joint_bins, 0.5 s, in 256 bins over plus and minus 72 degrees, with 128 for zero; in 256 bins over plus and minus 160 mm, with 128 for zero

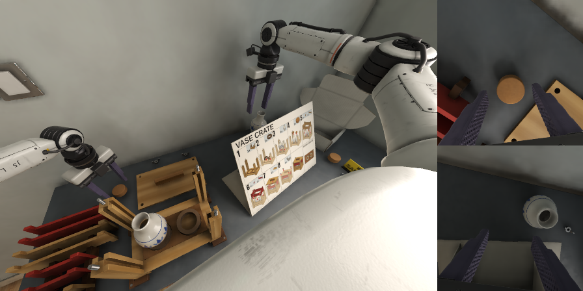R joints 102 56 -100 65 97 -93 11, 536 -459 226, 0 1 -100, -4 -100 -1, 68. L joints 84 23 -104 64 -88 73 -100, 571 171 56, 1 0 -100, 62 -78 0, 70. Torso joints 389. Base. Head -30 47. Camera 139 -39 578, 59 -34 -73, -50 -87 0

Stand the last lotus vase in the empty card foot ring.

116 114 131 81 128 133 98 136 128 128 128 128 128 128 128 139 128 128 128 128 128 128
